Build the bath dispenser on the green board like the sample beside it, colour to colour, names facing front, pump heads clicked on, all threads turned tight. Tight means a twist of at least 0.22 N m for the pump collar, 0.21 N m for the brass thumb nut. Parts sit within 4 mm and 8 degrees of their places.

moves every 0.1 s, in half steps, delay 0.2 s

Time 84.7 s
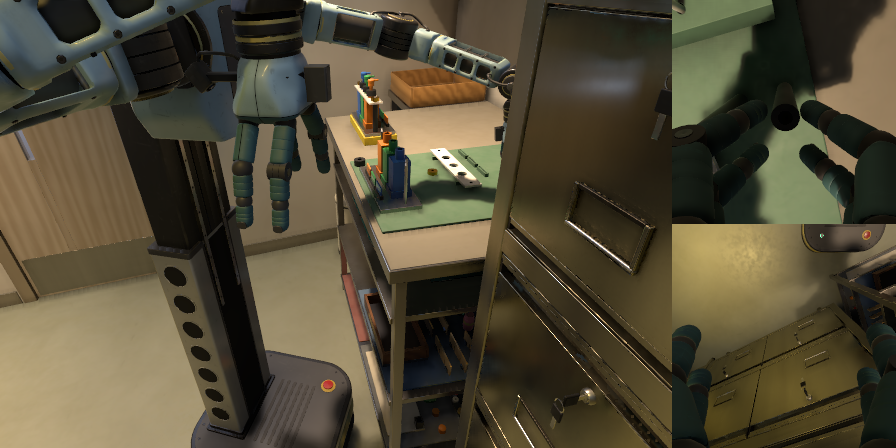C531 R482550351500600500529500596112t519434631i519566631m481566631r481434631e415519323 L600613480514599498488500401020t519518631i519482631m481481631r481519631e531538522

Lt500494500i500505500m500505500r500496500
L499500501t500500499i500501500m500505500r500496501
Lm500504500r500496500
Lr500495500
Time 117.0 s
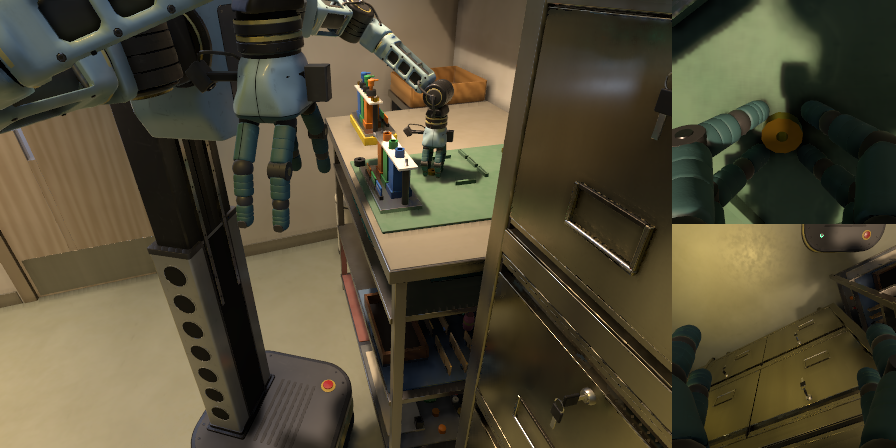C531 R482550351500600500529500596112t519434631i519566631m481566631r481434631e415518323 L562631532500600500537500593022t519519631i519481631m481481631r481519631e506531558

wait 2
Lt500495500i500505500m500504500r500495500
L497500500
Lm500505500
Lt500494500i500505500m500505500r500495500
Lt500494500i500505500m500504500r500495500
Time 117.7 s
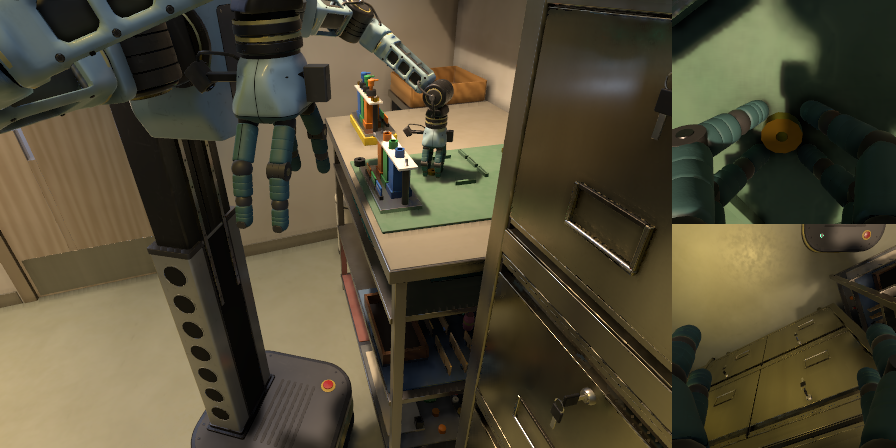C531 R482550351500600500529500596112t519434631i519566631m481566631r481434631e415518323 L562631532500600500537500593019t518518631i519483631m481482631r481517631e506531558

Li500505500m500505500r500495500
Lt500496498i500502499m500502499r500498499
Lt500494497i500507497m500507497r500493497
Lt500492496i500512494m500511495r500488494
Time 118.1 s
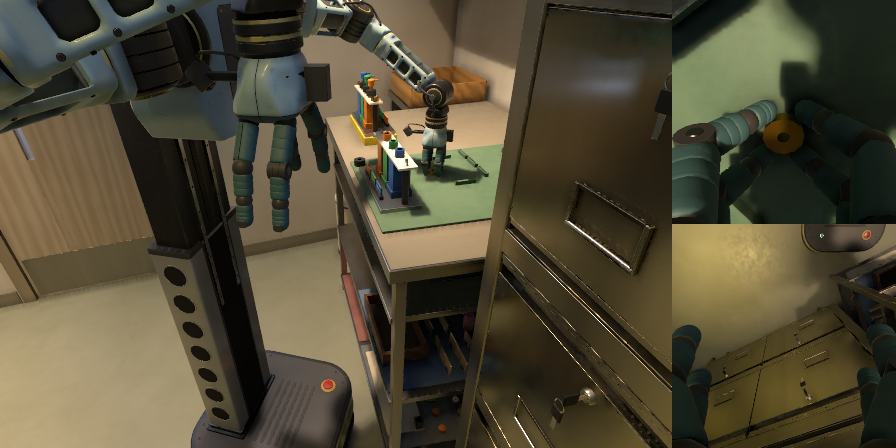C531 R482550351500600500529500596112t519434631i519566631m481566631r481434631e415518323 L562631532500600500537500593011t518515632i519488631m481487631r481512631e506531558

Lt500492497i500513494m500512495r500487494
L499492501r500487495
L496480501500496500500i500510496
L490454504500486500500t500495498m500508497
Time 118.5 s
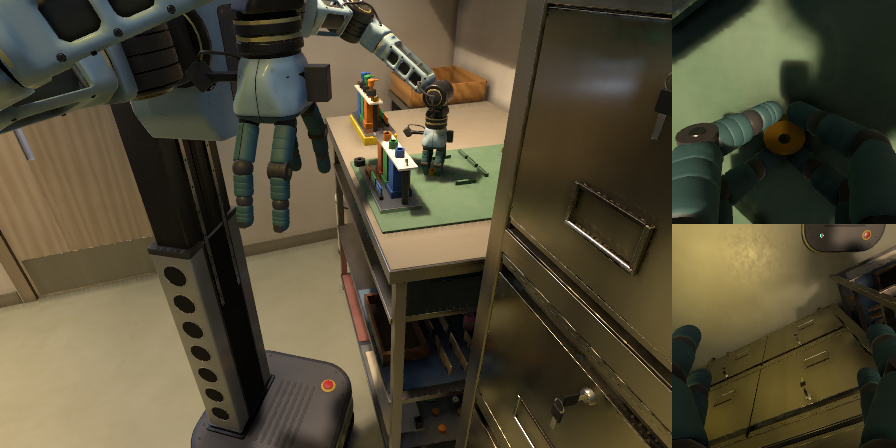C531 R482550351500600500529500596112t519434631i519566631m481566631r481434631e415518323 L562632532500600500537500593001t519509629i519492629m481492629r481509629e506531558

L480424506500472500500
L466390512500452500500m500509496
L449368518500434500500i500509496
L427364527500418500500
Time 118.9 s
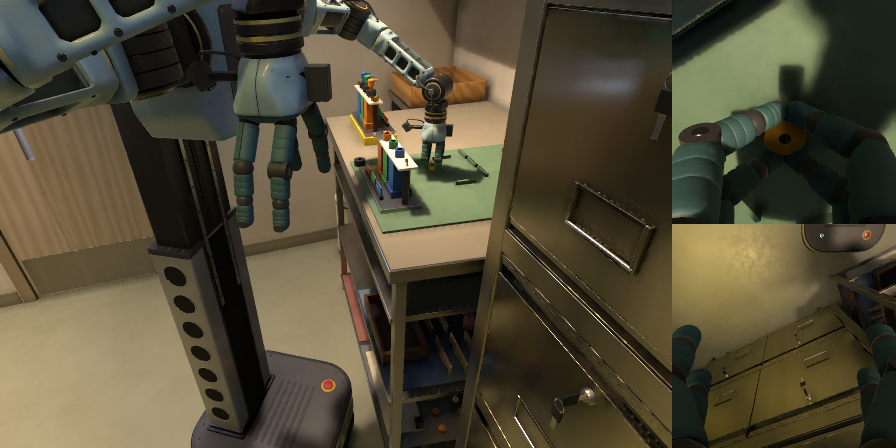C531 R482550351500600500529500596112t519434631i519566631m481566631r481434631e415518323 L561626532500600500531500595000t519508629i519493629m481493629r481507629e503528561

L406376534500410500500
L383400543500408500500e358476538
L369426549500410503500e345480525
L376454545499422501500e356488511
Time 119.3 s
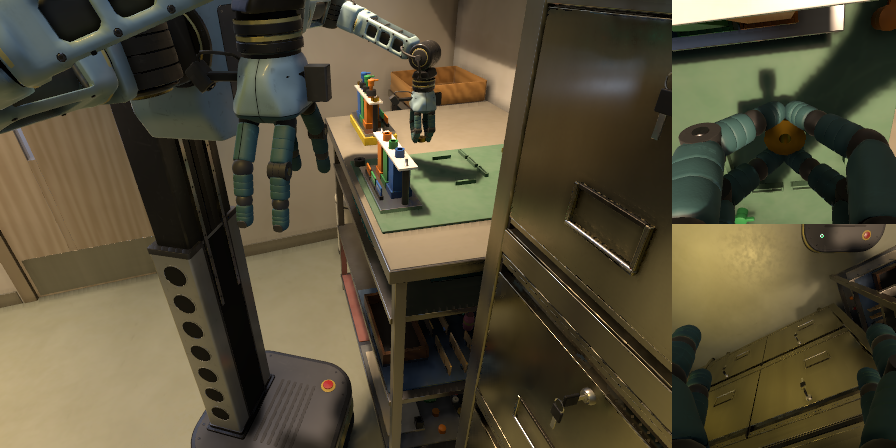C531 R482550351500600500529500596112t519434631i519566631m481566631r481434631e415518323 L551605536501600500490500600000t519508629i519493629m481493629r481507629e487522569

L395478537499436501500
L428498525500458503500
L458510515500476503500
hold
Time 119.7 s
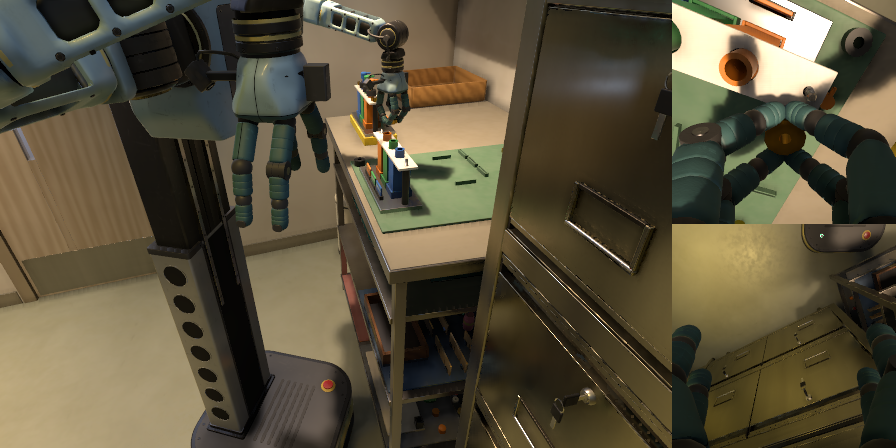C531 R482550351500600500529500596112t519434631i519566631m481566631r481434631e415518323 L531595543501600500447500585000t519508629i519493629m481494629r481507629e463519571

L494506503
hold
L497500500
hold
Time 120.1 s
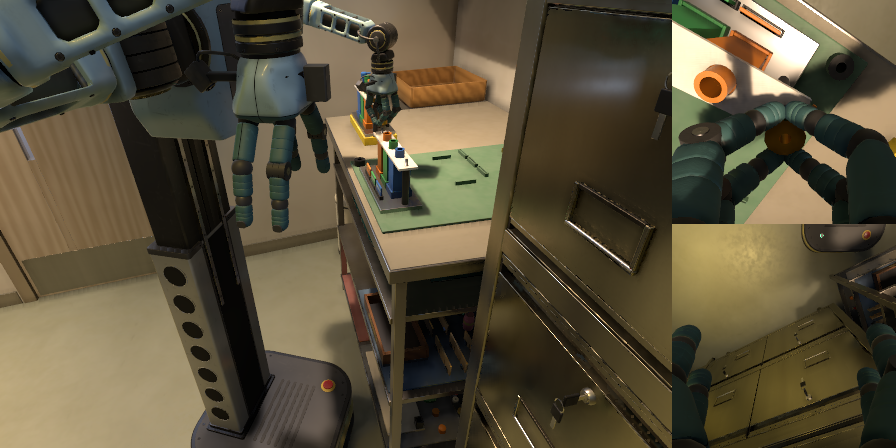C531 R482550351500600500529500596112t519434631i519566631m481566631r481434631e415518323 L526596545500600500438500579000t519508629i519493629m481494629r481507629e458518571

L497498500500498500500
hold
hold
hold
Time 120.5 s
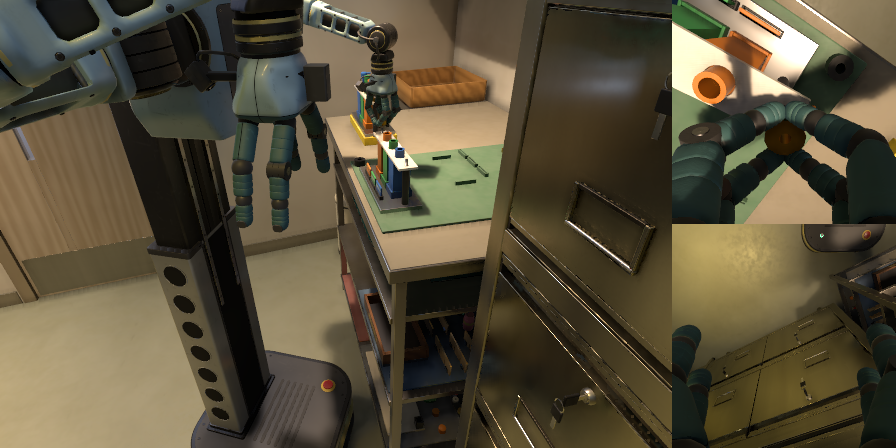C531 R482550351500600500529500596112t519434631i519566631m481566631r481434631e415518323 L526596545500600500438500578000t519508629i519493629m481494629r481507629e458518571

L499502499
L500506497503500500500
L501508496504500501500
L500508497
L500508497
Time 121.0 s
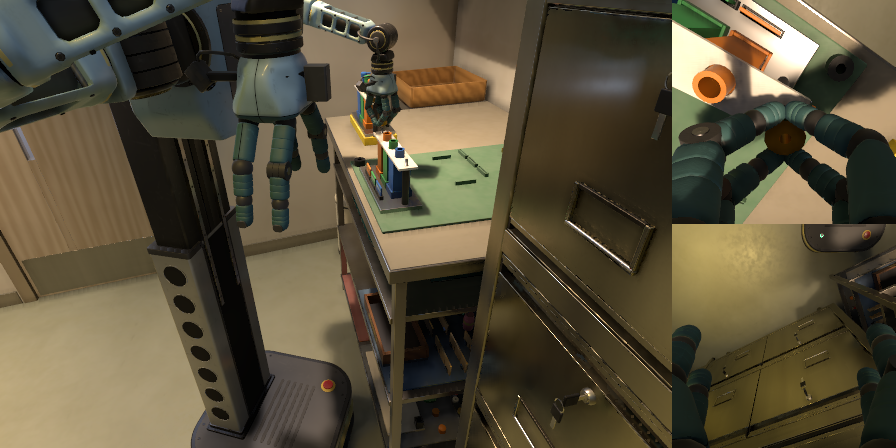C531 R482550351500600500529500596112t519434631i519566631m481566631r481434631e415518323 L526597545500600501438499578000t519508629i519493629m481494629r481507629e459518571

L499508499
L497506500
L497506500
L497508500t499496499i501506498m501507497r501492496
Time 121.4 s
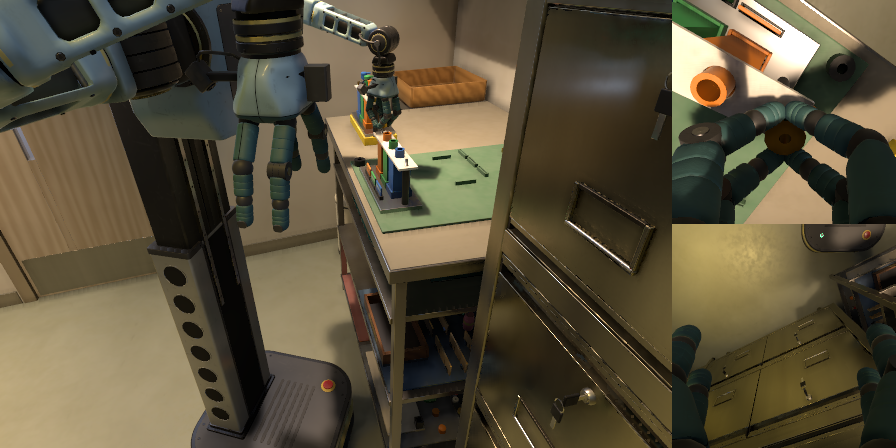C531 R482550351500600500529500596112t519434631i519566631m481566631r481434631e415518323 L526598544499600502438498578000t519508629i519493629m481494629r481507629e460518571

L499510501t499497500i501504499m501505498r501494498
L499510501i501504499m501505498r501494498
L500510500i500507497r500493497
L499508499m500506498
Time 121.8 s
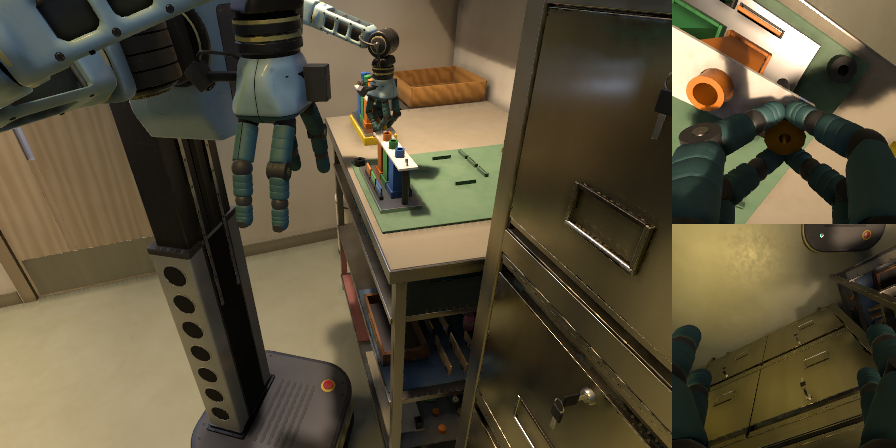C531 R482550351500600500529500596112t519434631i519566631m481566631r481434631e415518323 L526600545499600502438498578000t519508629i519493629m481493629r481507629e460518571

hold
L500502500i500505498m500504499r500495498
hold
Lt500498499
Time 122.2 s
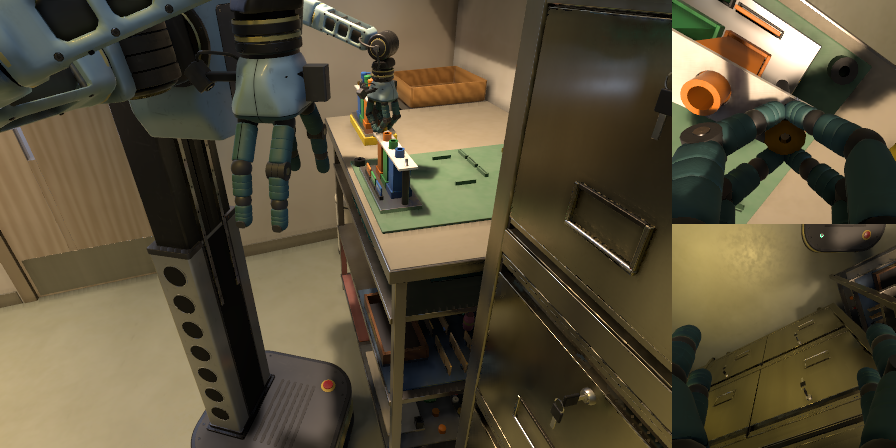C531 R482550351500600500529500596112t519434631i519566631m481566631r481434631e415518323 L526601544499600502438498578000t519508630i519493630m481494629r481507630e461518571

Li500504499
Lt500499500i500503499m500502499r500496499
Lr500497499
L500502500500508500500
L500502500500546500500
L500502500499590501500t499499500i500502500m500501500r500498499e500500500
L500502500500624503500t499500500i500501500
L500502500500640503500m500499501r500499500
L500502500500644503500i500501500e506492500
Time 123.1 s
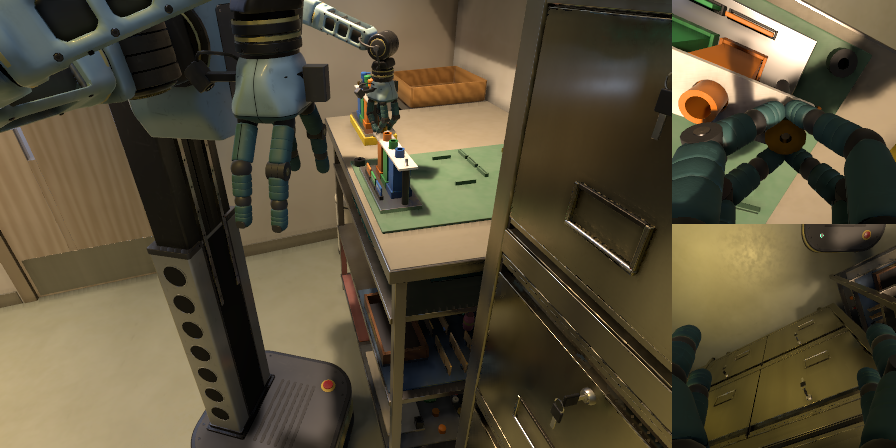C531 R482550351500600500529500596112t519434631i519566631m481566631r481434631e415518323 L526601544500600502454498589000t519508630i519493630m481494629r481508630e461518571

L501504501499644504500t500501500i500499500
L501504501499644504500r500499500e501496501
L501504501499644504500m500499500
L501502501500646503500r500501500
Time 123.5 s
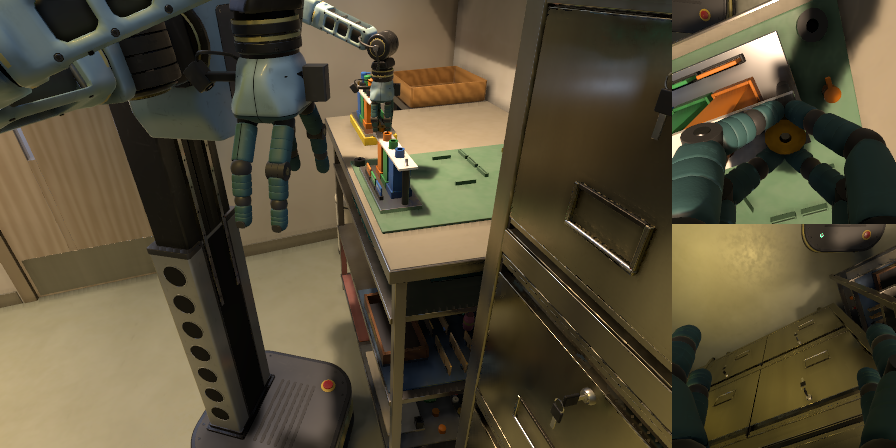C531 R482550351500600500529500596112t519434631i519566631m481566631r481434631e415518323 L526601544500600502531498595000t519508630i519492630m481493630r481508630e461517571

L500502500500646503500t499500501i500502500m500501500r500498500e503494500
L500502500500646503500t499499500i500504499m500502500r500497499
L500502500499644504500t499498499i500506498m500504499r500495498
L500502500499644504500t500499499i500505498m500502499r500497498e506496500
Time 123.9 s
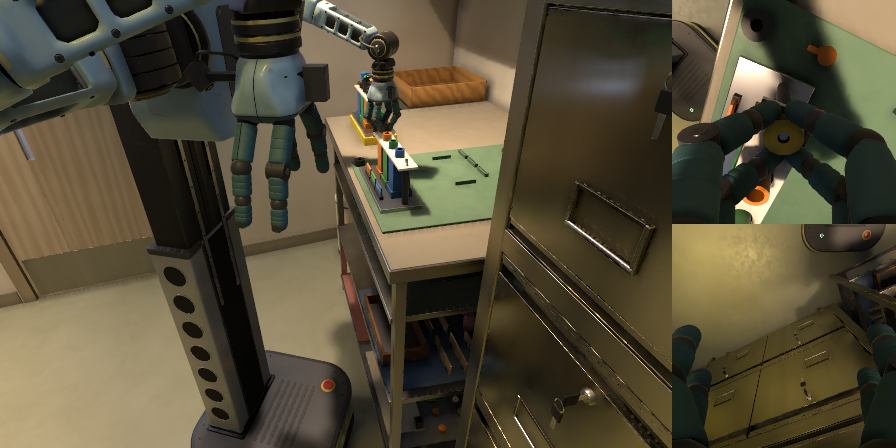C531 R482550351500600500529500596112t519434631i519566631m481566631r481434631e415518323 L526601545499600502591500542001t519508630i519490631m481493630r481508631e462515571

L500502500499644504500i500503499r500498499
L500502500499644501500t500500501m500501500r500499500
L500502500499644501500i500502500m500501500e504496499
L500502500497644503500t499500500i500503499
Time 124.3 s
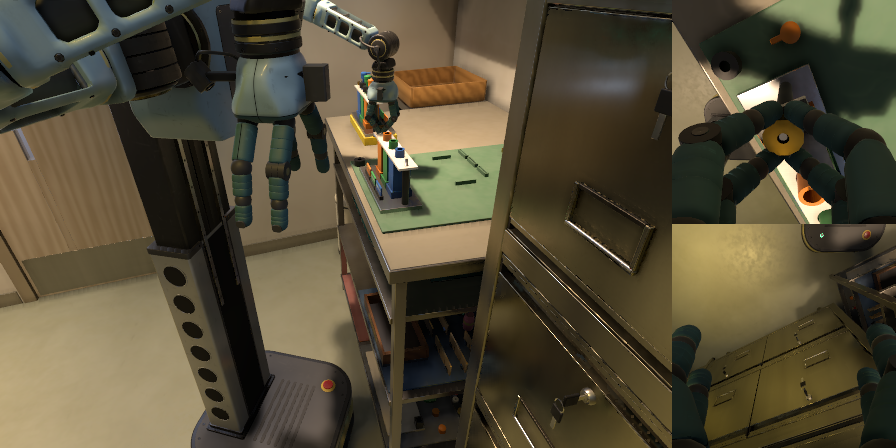C531 R482550351500600500529500596112t519434631i519566631m481566631r481434631e415518323 L526601545499600503593502463000t519507630i519491631m481493630r481508630e463515571

L501502501499644504500i500502499
L501502501499644504500t499501500i500502499m500499500r500500499e503498500
L501502501500644503500
L500502500500644503500i500501500
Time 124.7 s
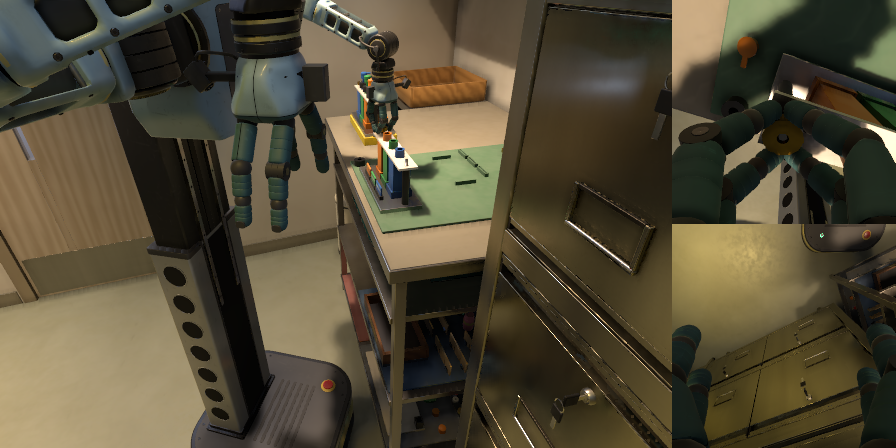C531 R482550351500600500529500596112t519434631i519566631m481566631r481434631e415518323 L526601544499600502536502407000t519507630i519491631m481493630r481508631e463513571

L500502500500644503500e503494500
L500502500499644504500r500499500
L501502499499644504500i500502499m500501500r500498500
L500500500499644504500e500498500
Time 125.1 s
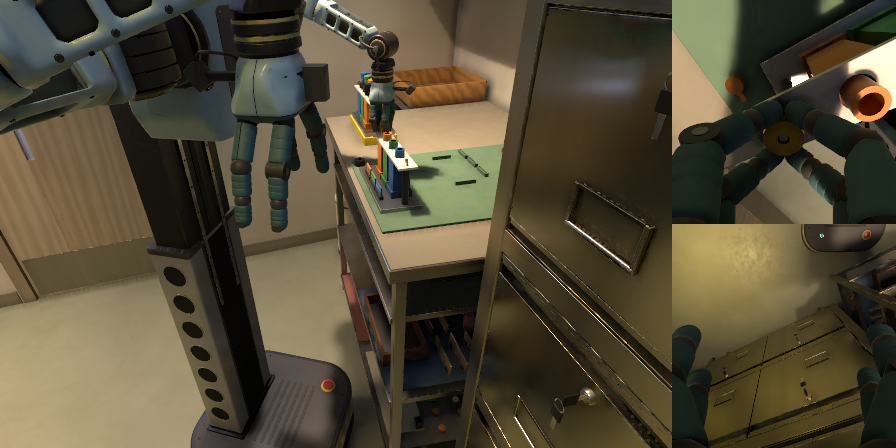C531 R482550351500600500529500596112t519434631i519566631m481566631r481434631e415518323 L526601545499600503457503410001t519508630i519491631m481493630r481509630e464512571

L500500500499644504500
L501500499499642504500i500501500m500499500r500499500
L500502500499636504500
L500502500499598501500
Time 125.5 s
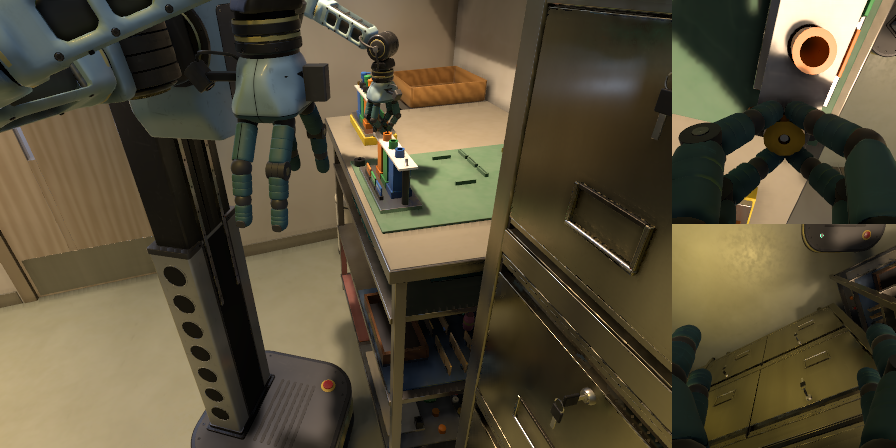C531 R482550351500600500529500596112t519434631i519566631m481566631r481434631e415518323 L526601545500600503405500470000t519508630i519492630m481493630r481509631e464512571

Lm500499501r500499500
L500500500500520500500
Li500499500
hold
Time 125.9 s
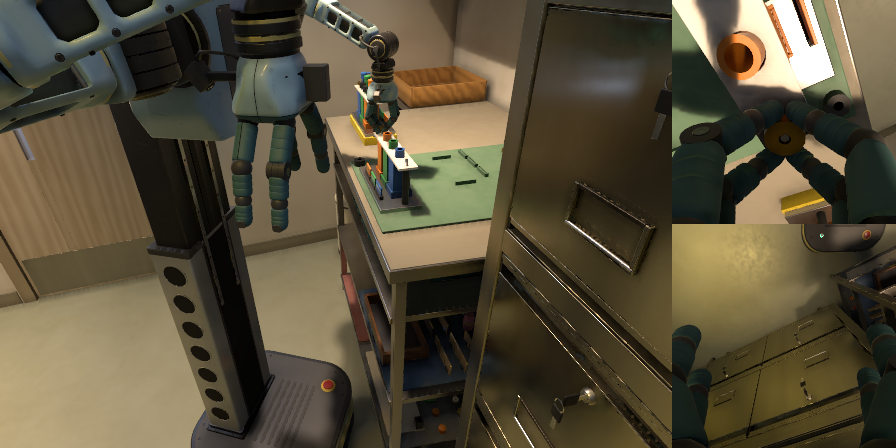C531 R482550351500600500529500596112t519434631i519566631m481566631r481434631e415518323 L526601545500600502405499531001t519509631i519492630m481493630r481509631e464510571

Lm500498500
L500502500t500501500r500500499
Lt500504501i500496501m500494501r500504500
L497498500500498500500t500508501i500493501m500491501r500507500
L497494500t500508500i500491500m500490501r500508500e494504500
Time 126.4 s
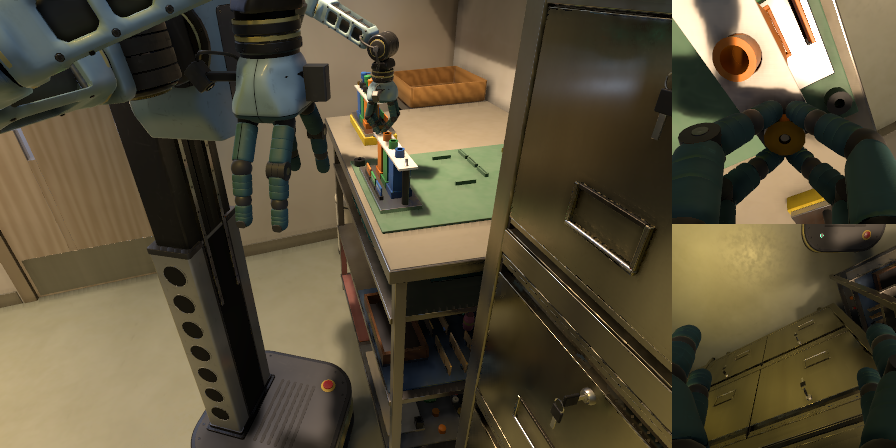C531 R482550351500600500529500596112t519434631i519566631m481566631r481434631e415518323 L526601545500600502406499533002t519509631i519491630m481492630r481509631e465510571

L497492500500474500500t500507500i500493500m500492501r500507500e494506500
L497492500500432497500t500503500i500496500m500496500r500504500e492508500
L497496500500392497500e497504500
L497498500501370496500
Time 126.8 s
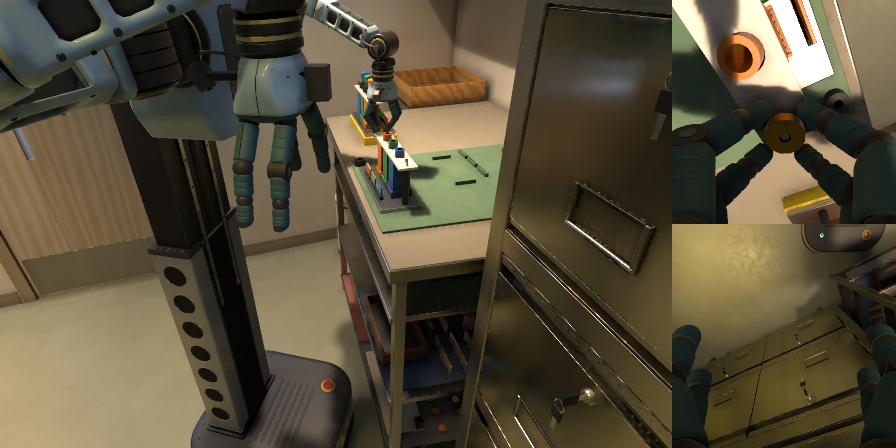C531 R482550351500600500529500596112t519434631i519566631m481566631r481434631e415518323 L526601545499600502404499526018t519517631i519483631m481483631r481517631e464511571

L500500500500362497500e496506501
L500500500501358496500
L500500500500358497500
L497498500501358496500e497506500
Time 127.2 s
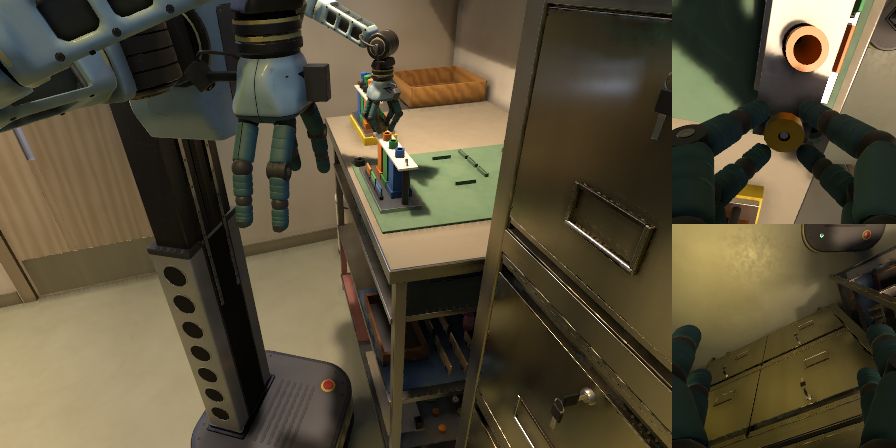C531 R482550351500600500529500596112t519434631i519566631m481566631r481434631e415518323 L526600545499600502410501456019t519518631i519482631m481482631r481518631e464511571

L497498500501358496500
L497498500501358496500
L497500500500358497500e500508500
L497500500500358497500
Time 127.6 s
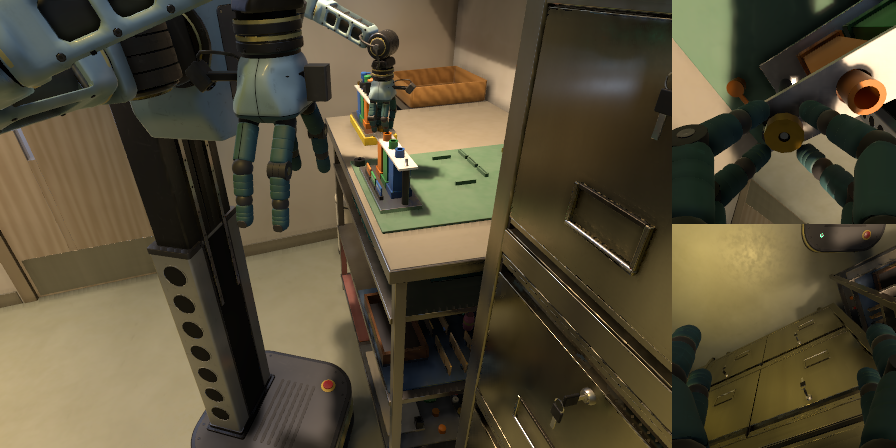C531 R482550351500600500529500596112t519434631i519566631m481566631r481434631e415518323 L526600545500600503470502405019t519518631i519482631m481482631r481518631e463512571

L500500500500358497500
L499500501501358496500e497506500
L499500501503358497500
L497498500503358497500e493508502
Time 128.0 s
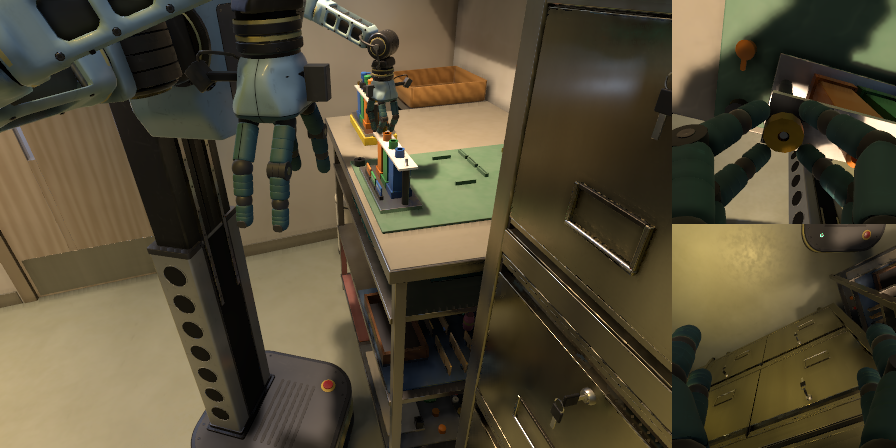C531 R482550351500600500529500596112t519434631i519566631m481566631r481434631e415518323 L526600545499600502548502412019t519518631i519482631m481482631r481518631e463513571

L499498499501358496500
L499498499501358496500
L499500499500358497500e500510500
L499500499500358497500
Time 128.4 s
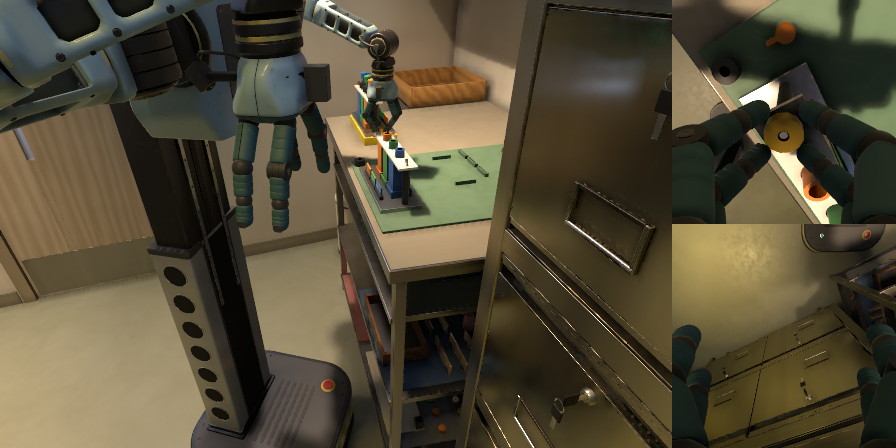C531 R482550351500600500529500596112t519434631i519566631m481566631r481434631e415518323 L526600545499600503597501475019t519518631i519482631m481482631r481518631e462514571

L500500500500358497500
L497500500501356496500e494510500
L499498501501356496500
L497498500501358496500
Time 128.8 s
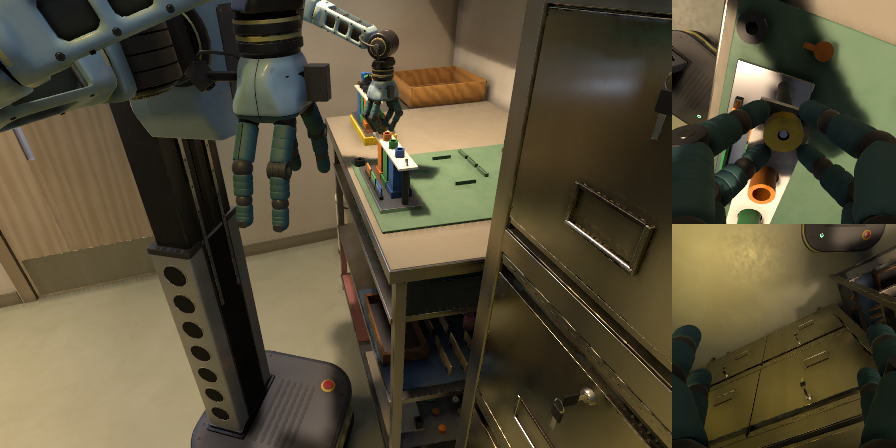C531 R482550351500600500529500596112t519434631i519566631m481566631r481434631e415518323 L526600545499600502585500553019t519518631i519482631m481482631r481518631e462515571

L497500500500358497500e497508500
L499500499500358497500
L500500500500382497500
L499500501501426499500
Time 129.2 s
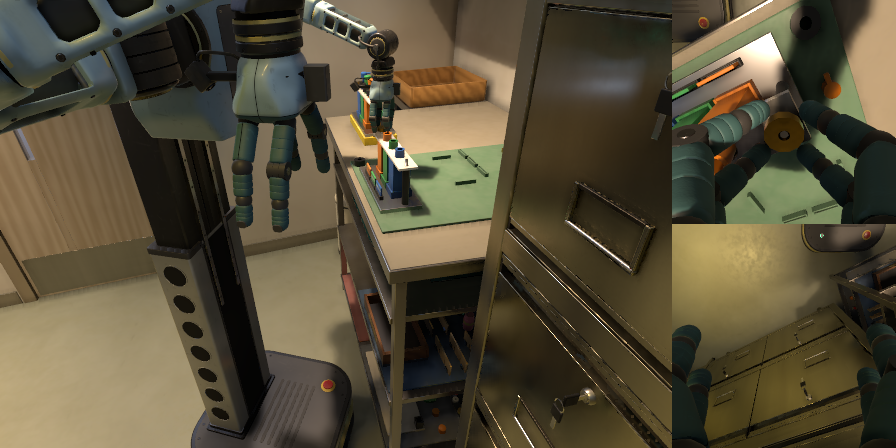C531 R482550351500600500529500596112t519434631i519566631m481566631r481434631e415518323 L526600545500600502510498599019t519518631i519482631m481482631r481518631e461517571

L499500501500466500500
hold
hold
hold
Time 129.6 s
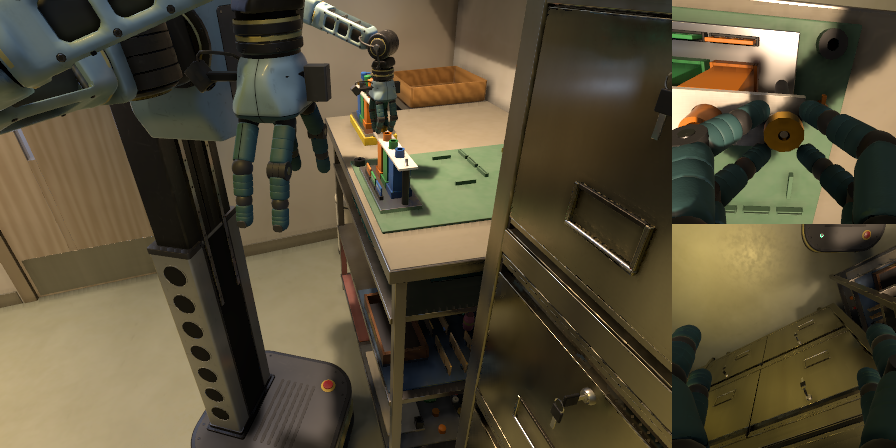C531 R482550351500600500529500596112t519434631i519566631m481566631r481434631e415518323 L526601545499600502477497597019t519518631i519482631m481482631r481518631e461517571

L499498499499500499500t500495500i500505500m500505500r500495500
L497500500
L497500500496500499500t500494500i500505500
L497500500496508499500t500495500i500505500m500505500r500495500
L499500501497546500500t500497499i500504499m500503499r500497499e497502500
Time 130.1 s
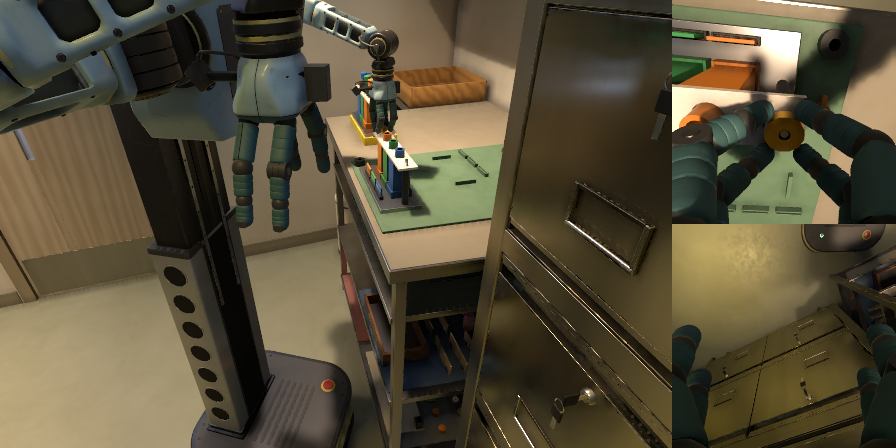C531 R482550351500600500529500596112t519434631i519566631m481566631r481434631e415518323 L526600545500600502477498597012t519514631i519486631m481486631r481514631e461517571

L500500500499588499500t500495498i500508497m500508497r500492497
L500500500500622500500t500492496i500511495m500511495r500489495
L500500500500636500500t500492496i500513493m500512494r500487494e506496500
L499498501500640500500i500513494m500509496r500489495
